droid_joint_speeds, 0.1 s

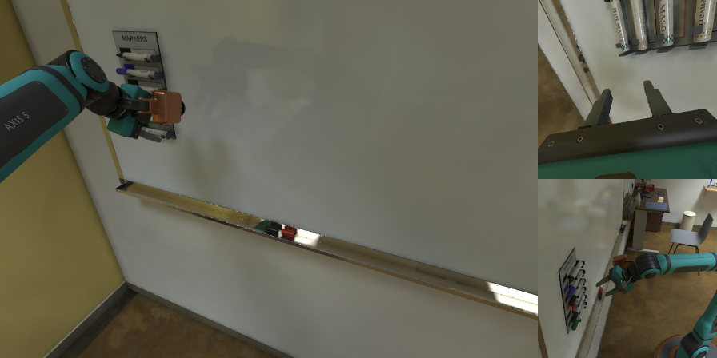R joints -48 -15 98 -26 53 125, 504 380 1190, 71 27 -65, 60 23 76, 52. Camera 221 -278 1432, 63 59 -52, 69 -73 1

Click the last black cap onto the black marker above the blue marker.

[0.47, -0.13, 0.33, 0.41, -0.27, -0.52, 0.53]
